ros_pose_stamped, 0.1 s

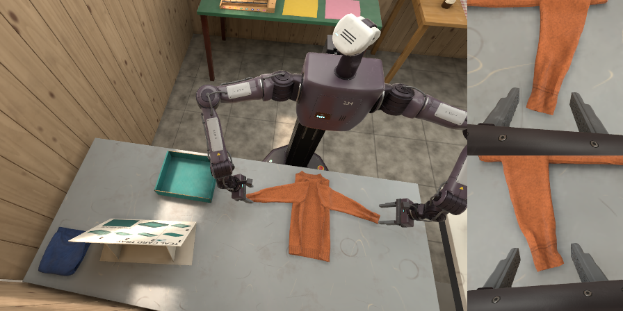R 421 -286 70, -9 55 -83, 99 14 -1, 69. L 416 314 69, -7 -55 -83, -99 12 1, 68. Base. Camera 840 -258 1231, -46 -11 -88, -18 98 -3
right_pose: {position: {x: 0.4212, y: -0.2862, z: 0.0697}, orientation: {x: -0.628, y: -0.721, z: -0.188, w: 0.223}}
right_gripper: {position: 0.0685}
left_pose: {position: {x: 0.4158, y: 0.3137, z: 0.0693}, orientation: {x: 0.634, y: -0.716, z: 0.191, w: 0.220}}
left_gripper: {position: 0.0684}
base: {forward: 0.0000, left: 0.0000, turn_left: 0.000}

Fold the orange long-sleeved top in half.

right_pose: {position: {x: 0.4209, y: -0.2867, z: 0.0409}, orientation: {x: -0.623, y: -0.725, z: -0.190, w: 0.224}}
left_pose: {position: {x: 0.4159, y: 0.3142, z: 0.0416}, orientation: {x: 0.633, y: -0.717, z: 0.192, w: 0.219}}
